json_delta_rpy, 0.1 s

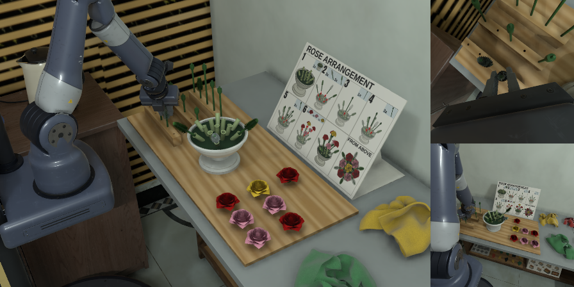R 432 162 924, 28 39 -88, 82 -58 0, 21. Base. Camera -77 -1223 1841, 35 73 -58, 88 -47 -6

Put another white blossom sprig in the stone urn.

{"arm": {"position": {"x": -0.3, "y": 0.1, "z": 6.9}, "grip": 0.00}}
